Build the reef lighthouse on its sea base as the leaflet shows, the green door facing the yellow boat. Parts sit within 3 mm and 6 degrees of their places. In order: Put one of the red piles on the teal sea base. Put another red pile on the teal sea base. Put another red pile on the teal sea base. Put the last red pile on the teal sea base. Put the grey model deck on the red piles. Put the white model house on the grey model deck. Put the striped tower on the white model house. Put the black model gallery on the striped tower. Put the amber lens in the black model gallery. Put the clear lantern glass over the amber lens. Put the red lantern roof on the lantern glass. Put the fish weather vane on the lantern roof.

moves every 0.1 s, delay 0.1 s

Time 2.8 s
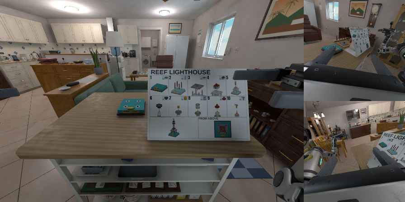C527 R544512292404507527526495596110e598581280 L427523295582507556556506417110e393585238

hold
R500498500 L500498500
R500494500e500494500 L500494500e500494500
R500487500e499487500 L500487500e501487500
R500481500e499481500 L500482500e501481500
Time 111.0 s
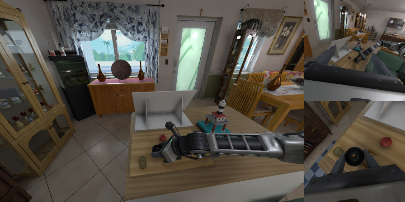C527 R506605330443570542560501580055e608553288 L427523295582507556556506417110e393585238

R542478518500515500500
R546477519500516499500
R546477519500516500500
R546477520500516500500
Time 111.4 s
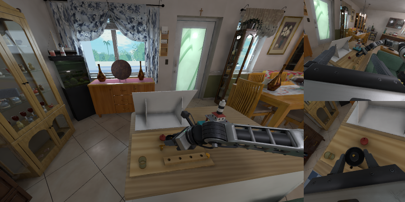C527 R525594337454571554576500565055e616546279 L427523295582507556556506417110e393585238

R547477520500516500500
R548478519500517500500
R547478519500517500500
R547477519500516499500
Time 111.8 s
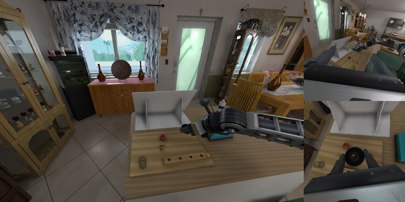C527 R546584346468571563590501544055e622541270 L427523295582507556556506417110e393585238

R547477519500516499500
R548477519500517500500
R548477518500517500500
R547477518500517500500
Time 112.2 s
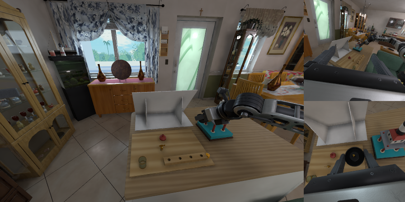C527 R566574354485571569598501521055e625538264 L427523295582507556556506417110e393585238

R547478518500516500500
R546478517500515499500
R544478516500515499500
R538482514500513500500e498495506 Le500500500
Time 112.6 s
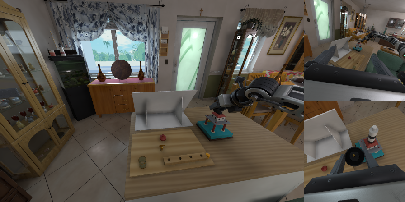C527 R587564361502571570600501497055e625537263 L427523295582507556556506417110e393585238

R531485511500510500500
R522489508500507499500
R513494505500505499500
R506497502
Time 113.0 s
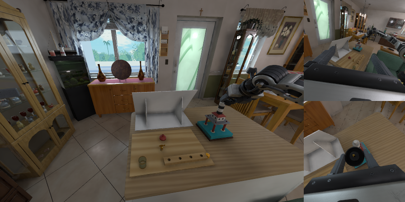C527 R601557366513571569598500481055e624535265 L427523295582507556556506417110e393585238

hold
hold
hold
hold
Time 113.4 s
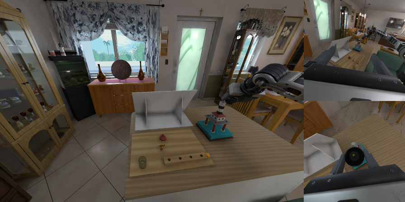C527 R602556367515571569598500479055e624535266 L427523295582507556556506417110e393585238

R502500511
R504500522
R505500529
R505500529501501500500
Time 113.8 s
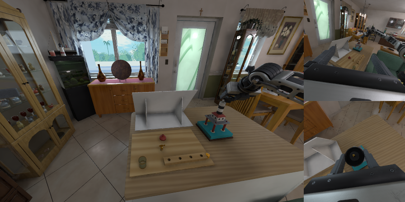C527 R604557373515571568598500479055e623536269 L427523295582507556556506417110e393585238

R504502521
R503504512
R502503505
hold
